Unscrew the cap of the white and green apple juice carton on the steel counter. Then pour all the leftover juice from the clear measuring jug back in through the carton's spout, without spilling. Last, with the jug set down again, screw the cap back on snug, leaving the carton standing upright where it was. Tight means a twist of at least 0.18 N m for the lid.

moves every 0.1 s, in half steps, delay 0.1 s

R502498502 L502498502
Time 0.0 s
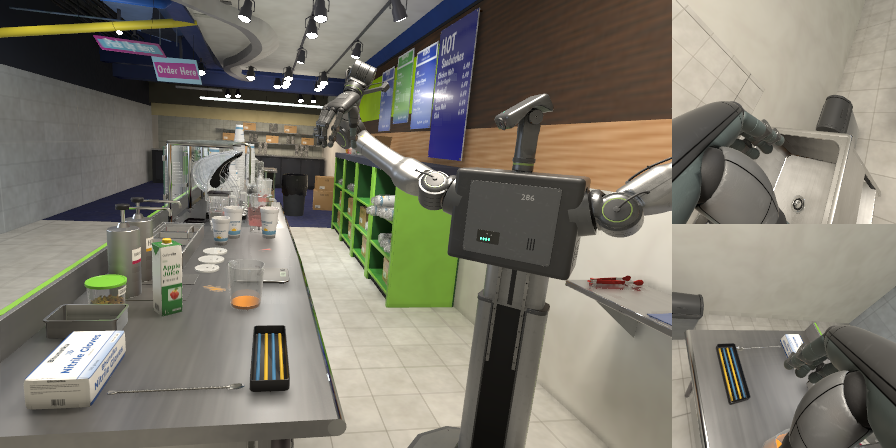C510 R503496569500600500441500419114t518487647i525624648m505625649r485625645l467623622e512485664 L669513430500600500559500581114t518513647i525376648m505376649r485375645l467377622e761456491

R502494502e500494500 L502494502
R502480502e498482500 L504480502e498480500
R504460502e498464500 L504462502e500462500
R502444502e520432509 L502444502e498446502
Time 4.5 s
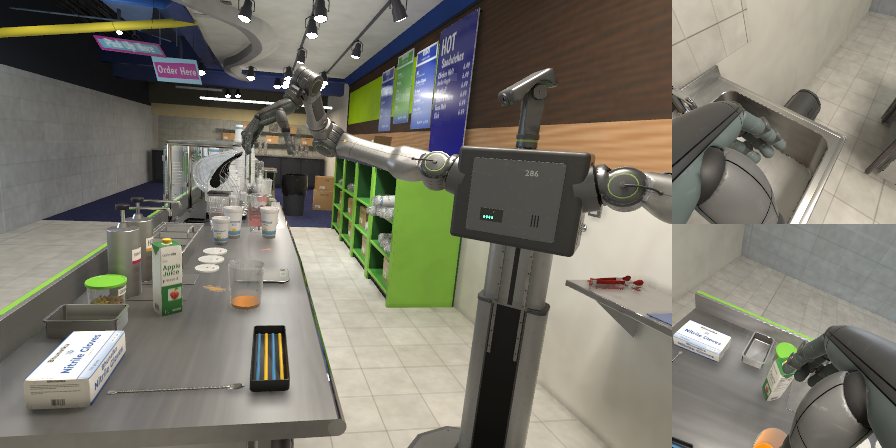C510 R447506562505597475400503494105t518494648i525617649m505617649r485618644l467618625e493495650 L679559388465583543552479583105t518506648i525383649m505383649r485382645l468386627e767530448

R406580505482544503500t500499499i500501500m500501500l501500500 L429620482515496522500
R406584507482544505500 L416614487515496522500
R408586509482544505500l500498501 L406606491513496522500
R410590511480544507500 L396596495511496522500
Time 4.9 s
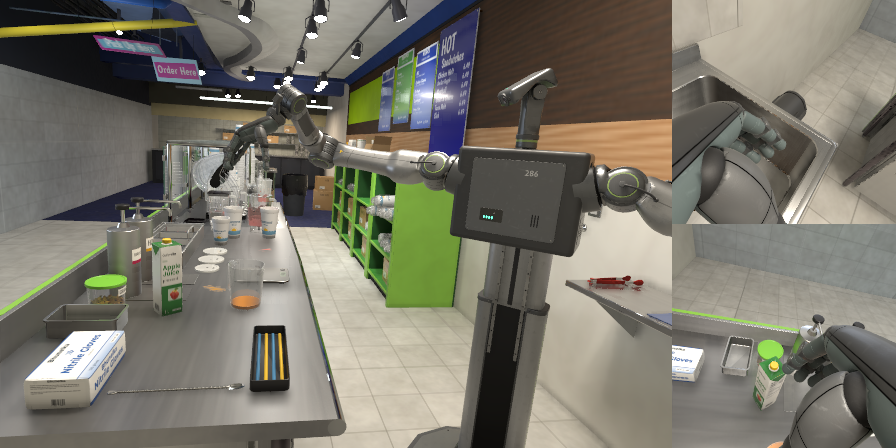C510 R431518562497594466402504518104t518495648i525617650m505617649r485618644l467618625e489507647 L667579384454573550553477582105t518506648i525383649m505383649r485382645l468386627e755554446

R410594513480544509500 L388588497511496522500
R409598515478542511500 L380576502509498522500
R411602517478540513500 L376568506509498522500
R415606517477538517500 L370558510507498520500
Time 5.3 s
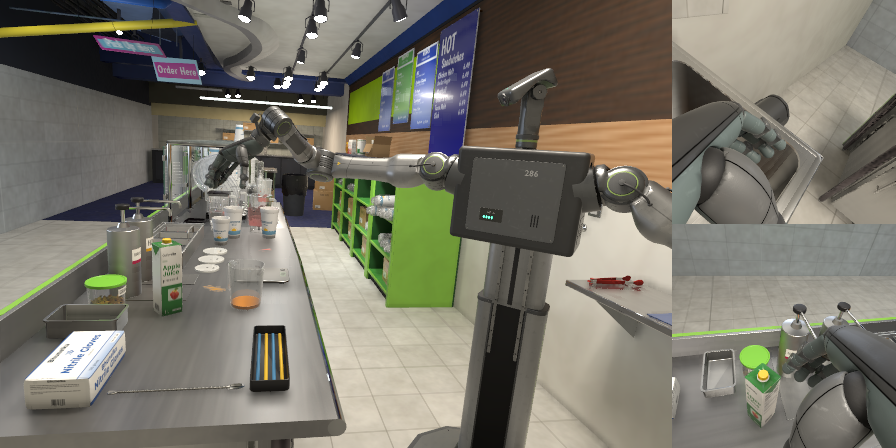C510 R415534563485589458409504541105t518494648i525617650m505617649r485618644l467618625e488520644 L649594383445563555555478581105t518506648i525383649m505383649r485382645l468386627e738572446

R419610520477538519500 L368550514507498520500
R425612520475534521500 L363542516505498518500
R429616522475532523500 L363534520505500518500
R439620522475528525500 L363526524503500518500
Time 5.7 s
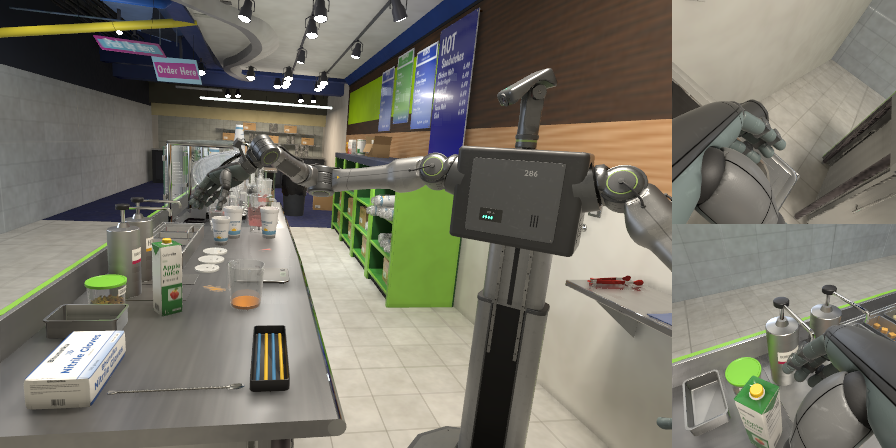C510 R400551565468581452419503558105t518494648i525617650m505617649r485618644l467618625e489535642 L627603385438553557557481580105t518506648i525383649m505383649r485382645l468386627e720583447

R447624522477524525500 L361520528503500518500
R457626523477520525500 L361514530504500516500
R467624521479516525500 L361508532504500516500
R477612517481512523500 L363502538504502514500
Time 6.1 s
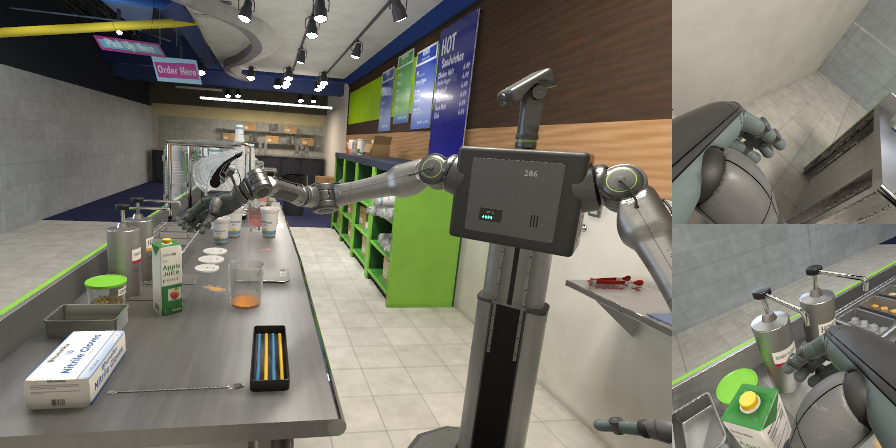C510 R389571569451569447428501569105t518494648i525617650m505617649r485618644l467618625e493551641 L603607389433545559559485579105t518506648i525383649m505383649r485382645l468386627e702590449

R488594514485508520500 L365498542502502514500
R496568510488506514500 L365492546502502514500
R500546506492504510500 L366488548502502514500
R504524504 L368484552502502512500
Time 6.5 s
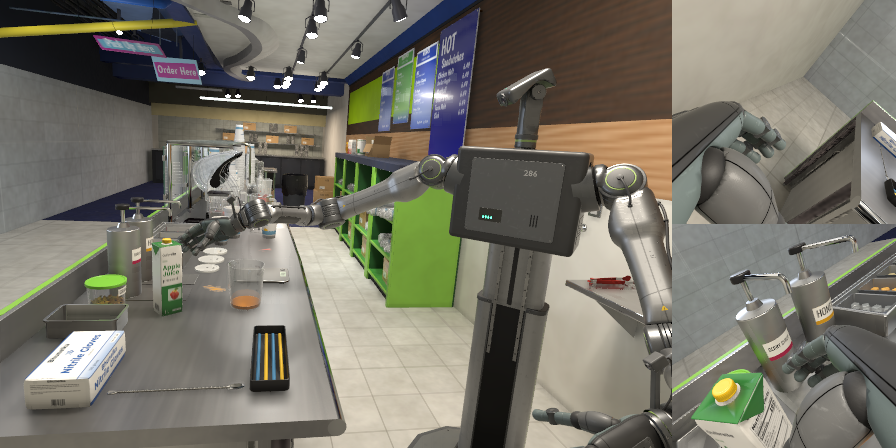C510 R385587571441559444431500573105t518494648i525617650m505617649r485618644l467618625e499564639 L580607395431538561562488578105t518506648i525383649m505383649r485382645l468386627e684592452

L370480556502502512500
L370476560502502510500
L372474562500504510500
L376470566500504510500
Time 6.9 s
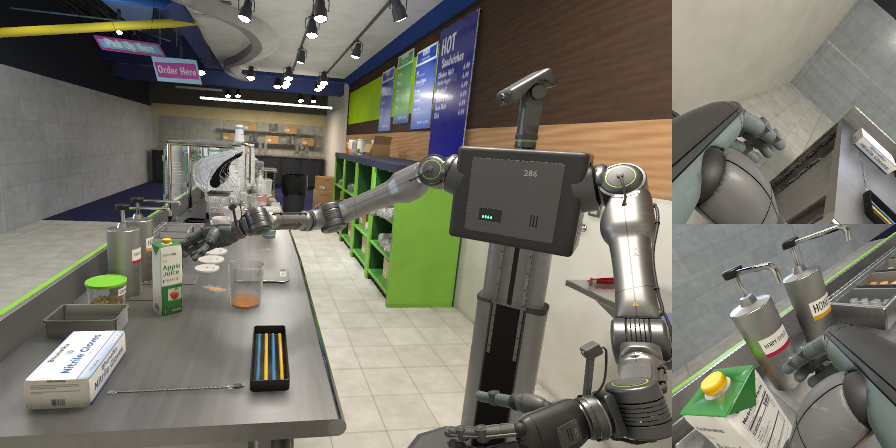C510 R385591571439556444432500573105t518494648i525617650m505617649r485618644l467618625e500567639 L558604404429533563564492577105t518506648i525383649m505383649r485382645l468386627e668592456

L380468570500504510500
L382466576500504510500
L386466578500504510500
L389464581500504508500
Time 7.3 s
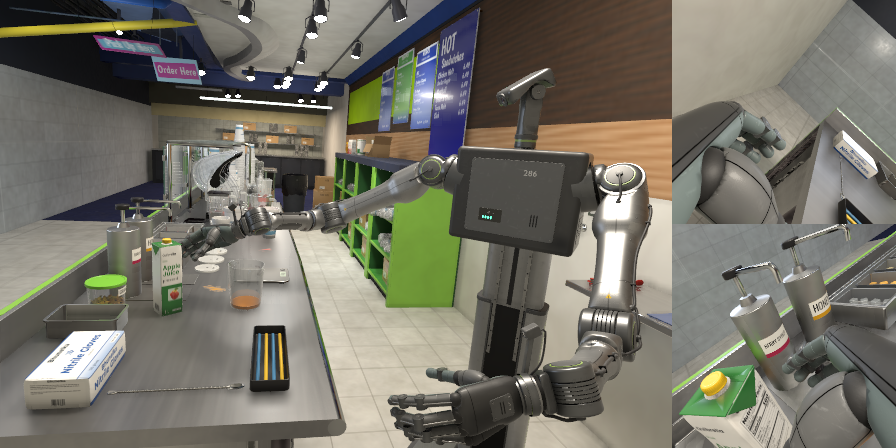C510 R385591571439556444432500573105t518494648i525617650m505617649r485618644l467618625e500567639 L537599415429529565566495575105t518506648i525383649m505383649r485382645l468386627e653590461

L398464579500504508500
L412466571500504506500
L428472560498504506500
L449478544
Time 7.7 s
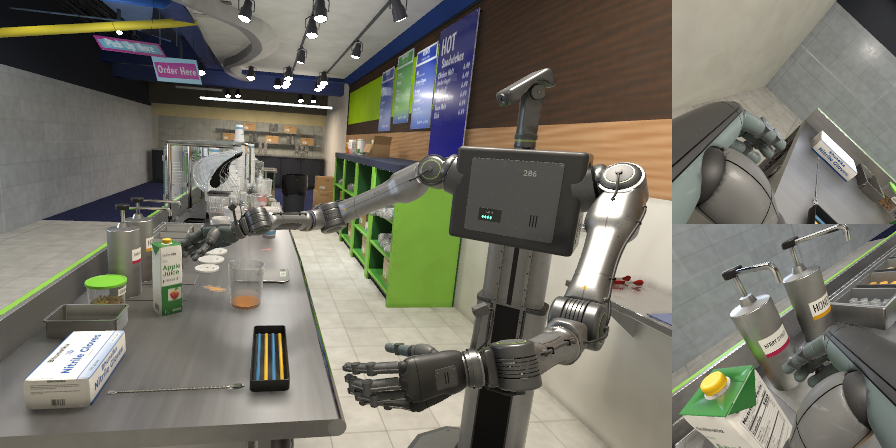C510 R385591571439556444432500573105t518494648i525617650m505617649r485618644l467618625e500567639 L519594428430525567569498573105t518506648i525383649m505383649r485382645l468386627e640587467

R504496500 L465484531500502504500
hold
L494494508
hold
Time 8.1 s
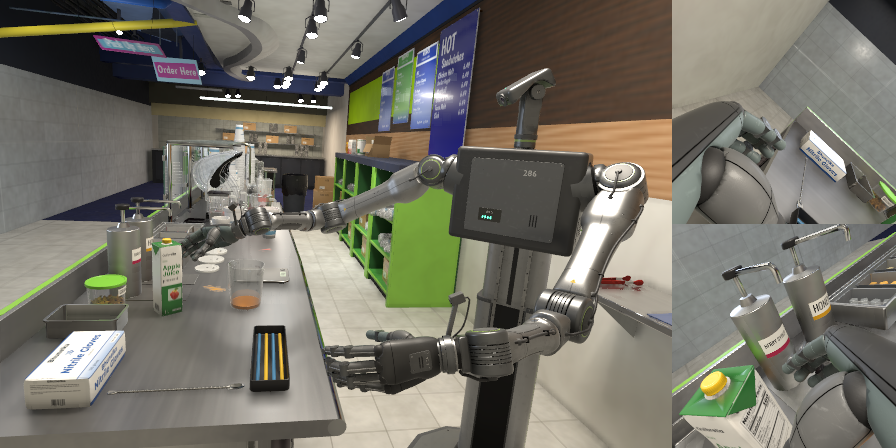C510 R385591571439556444432500573105t518494648i525617650m505617649r485618644l467618625e500567639 L511591434430524568570500572105t518506648i525383649m505383649r485382645l468386627e634584469

hold
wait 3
R504494502 L506496502
R506492502 L508494502
hold
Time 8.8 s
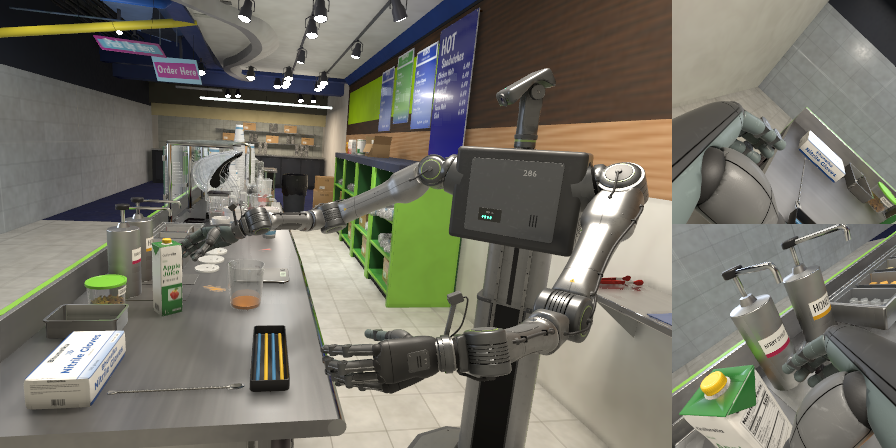C510 R385591571439556444432500573105t518494648i525617650m505617649r485618644l467618625e500567639 L511591434430524568570500572105t518506648i525383649m505383649r485382645l468386627e634584469

hold
hold
hold
R500500498t500502500i500499500m500498500r500497500
R496502494t500503501i501500500m500499500l500498501
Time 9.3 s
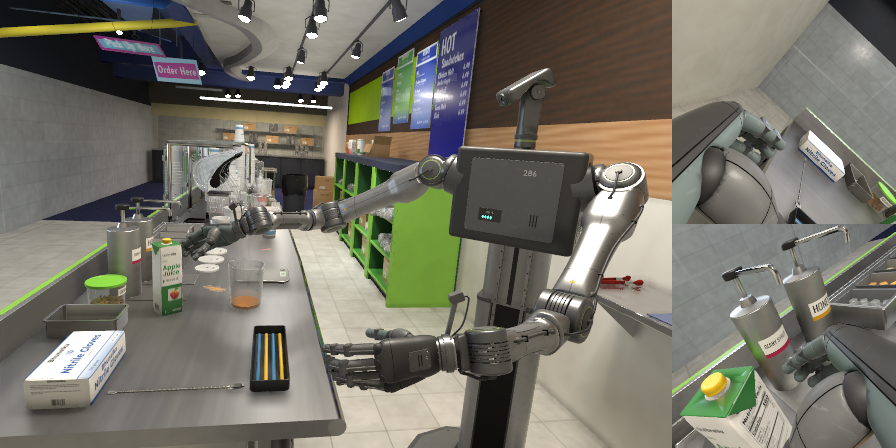C510 R385590571439556444432500573105t518494648i525617650m505617649r485618644l467618625e500567640 L512591434430524568570500572105t518506648i525383649m505383649r485382645l468386627e634584470

R488508488500498500500t500509501i500497500m500497500
R483514481t499501500i500499500m500499500l501500500
R475524477500498500500t500502500m500499500l500499500
R471528471500498502500t500496499i500500499
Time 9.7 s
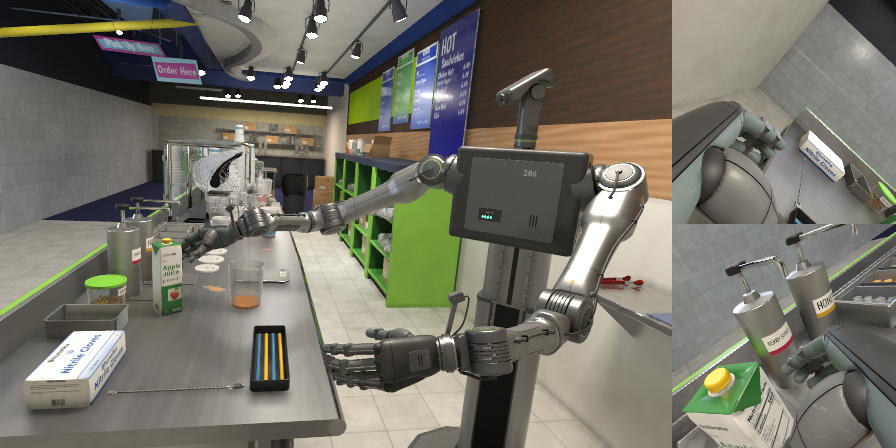C510 R383592569440556443431500573097t518500649i525615650m505615649r485615644l467617626e500568637 L512591434430524568570500572105t518506648i525383649m505383649r485382645l468386627e634584470

R467532469500498502500
R467532467500498502500t500500499m500498500r500497500l500507496
R469530471500498500500t500504500i500497500m500495500r500494500l500505498
R475524475500498500500t500505500i500494500m500495500l500501500
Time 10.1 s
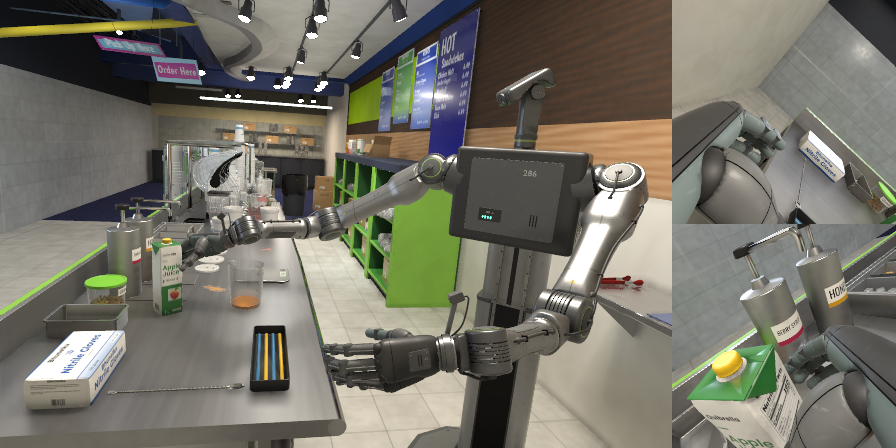C510 R377598564441556442430500572098t518498648i525614649m505614649r485614644l467619624e499571627 L511591434430524568570500572105t518506648i525383649m505383649r485382645l468386627e634584470

R483516481t500504501i500496501m500499501l500495503
R488510488t500511501i500493501m500498500l501492504
Rt500502500i500498500m500499500l500503498
Rt500506500i500496500m500497500l500503499
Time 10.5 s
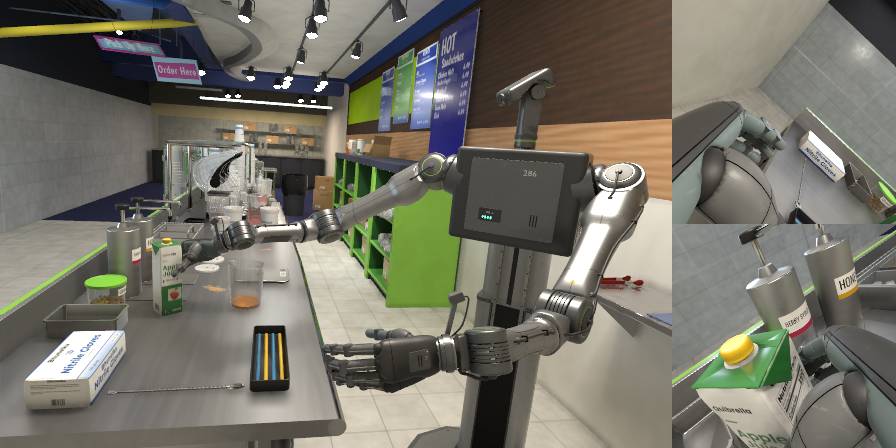C510 R373602561441556442430500571085t518506649i525608650m505610649r485609644l467615627e497571619 L512591434430524568570500572105t518506648i525383649m505383649r485382645l468386627e634585470

Rt499495499i500502499m500499500l500496502
Rt500499500i500499500m500498500r500497500l500497502
Rt500502500i500496500m500496500r500494500
Ri500494500m500495500l500498501
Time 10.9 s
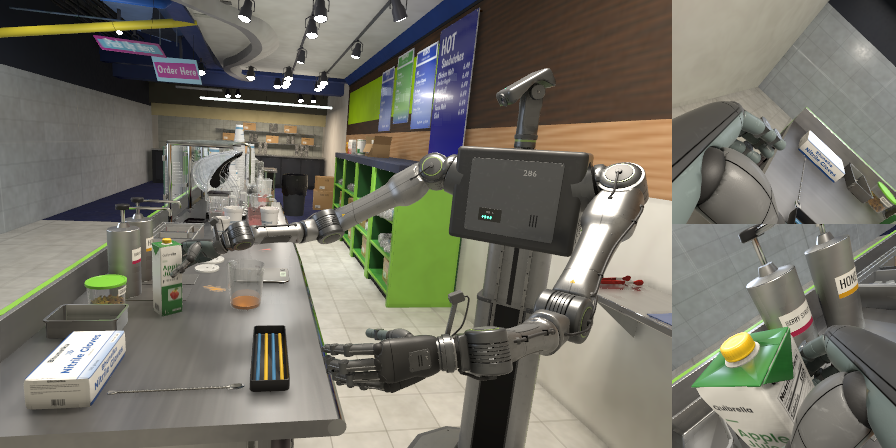C510 R373602561441556442430500571085t518505648i525607649m505608649r485608644l467613627e497571618 L512591434430524568570500572105t518506648i525383649m505383649r485382645l468386627e634585470

Ri500495500m500495500r500494500l500498501
Rt500503500i500495500m500495500r500494500l500494502
Rt500503500i500495500m500495500l500497501
Ri500495500m500495500r500495500l500497501
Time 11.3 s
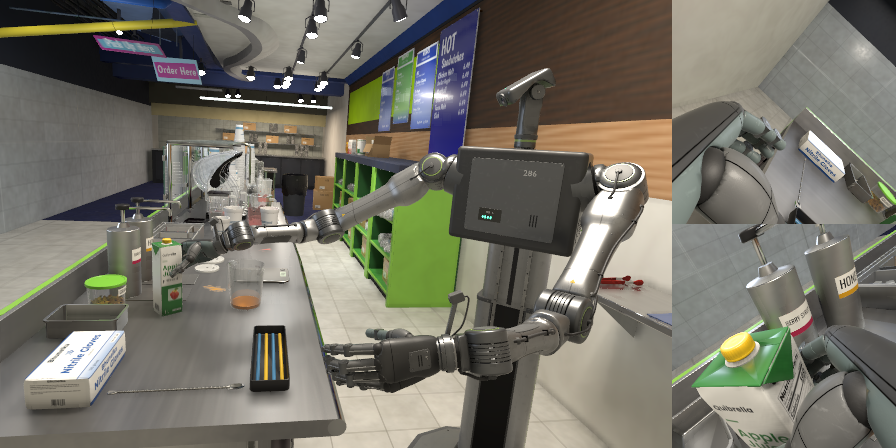C510 R373602561441556442430500571073t518509648i525600649m505602649r485600644l467609629e497571618 L512591434430524568570500572105t518506648i525383649m505383649r485382645l468386627e634584470

Rt500503500i500495500m500495500r500495500l500496501
Rt500503500i500495500m500495500r500495500l500492501
Rt500503500i500501500m500495500r500495500
Rt500499500i500501500m500499500r500501500l500496500
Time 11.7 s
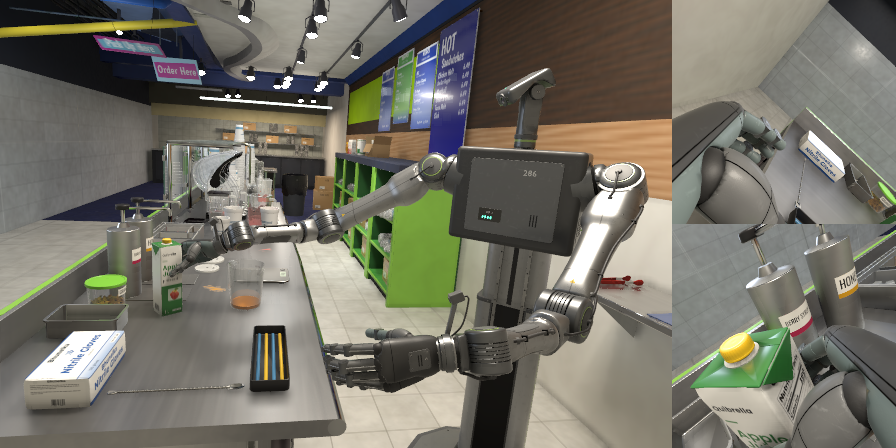C510 R373602561441556442430500571066t518512648i525596649m505596649r485595644l467602630e497571618 L511591434430524568570500572105t518506648i525383649m505383649r485382645l468386627e634584470

Rt500511499i500494499m500498499r500499500l500495500
Rt501524497i500486499m500494499r500497500l500493500
Rt502534494i500481498m500491498r500495500
Rm500490498
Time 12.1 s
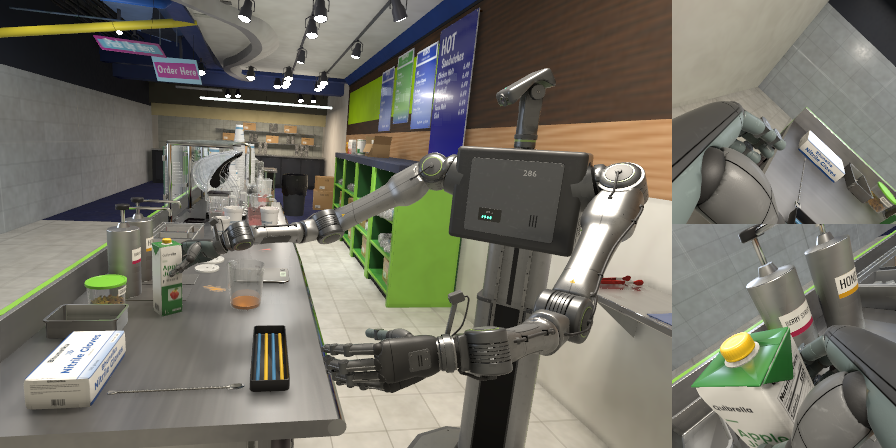C510 R373602561441556442430500571063t518515648i525595649m505596649r485595644l467595630e497571618 L512591434430524568570500572105t518506648i525383649m505383649r485382645l468386627e634584470

Rt502534493i499480497m500488498r500495499l500497500
Rl500496500
Ri499480497
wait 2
R504490500
R504484500
R504472500
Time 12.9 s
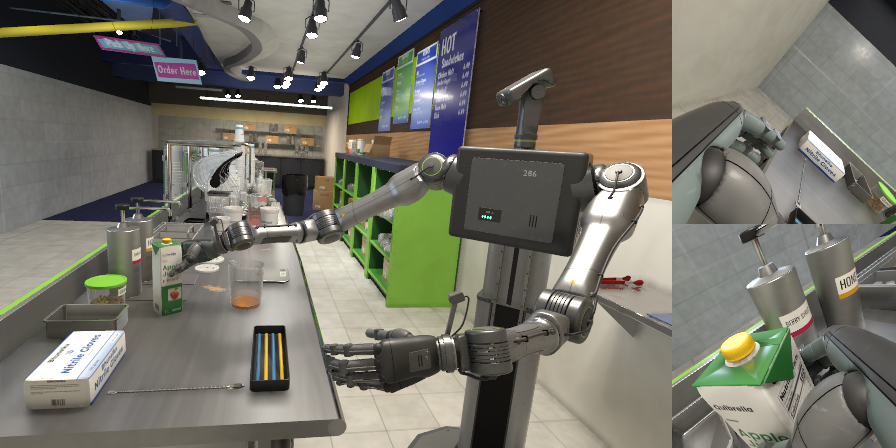C510 R373602561441556442430500571061t518516648i525594649m505595649r485595644l467590630e497571618 L512591434430524568570500572105t518506648i525383649m505383649r485382645l468386627e634585470

R504458500
R506444500
R506438502
R508436504
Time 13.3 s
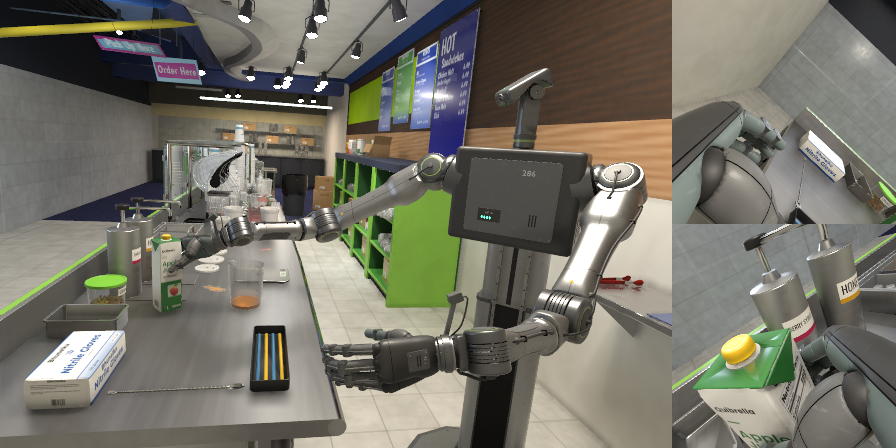C510 R373597560441556442430500571061t516515648i524594649m504595649r485595644l467590630e497570620 L511591434430524568570500572105t518506648i525383649m505383649r485382645l468386627e634585470

R506442504
R506452500
R506464500500498500500t505534493
R510474496500496500500
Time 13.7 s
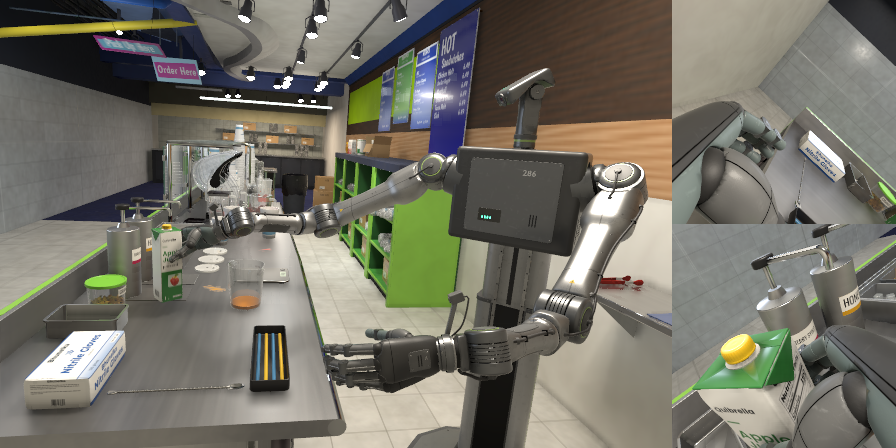C510 R373590561441556442430500571061t516515648i524594649m504595649r485595644l467590630e495567622 L511591434430524568570500572105t518506648i525383649m505383649r485382645l468386627e634585470

R518484491500494500500
R531488481500490502500
R541490471500486502500
R553490460500482502500
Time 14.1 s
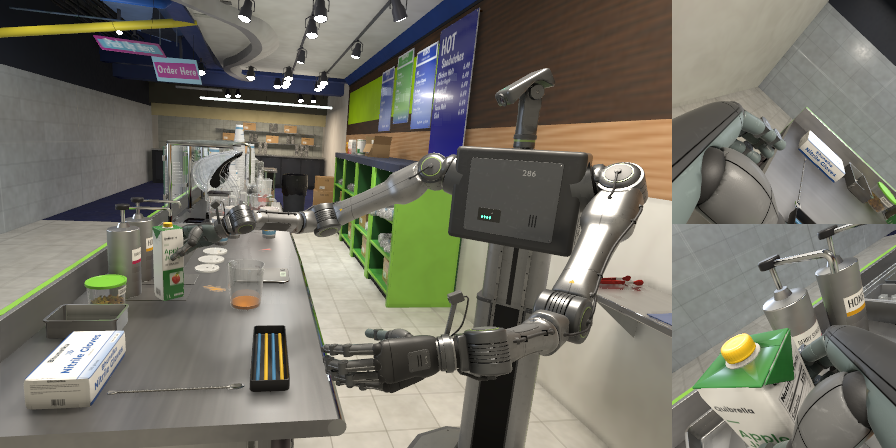C510 R375588559443556440427500569061t517515648i524594649m504595649r485595644l467590630e495566623 L511591434430524568570500572105t518506648i525383649m505383649r485382645l468386627e634585470

R562492450500478500500
R570492442498474500500
R574492438498472500500
R576492438500470500500
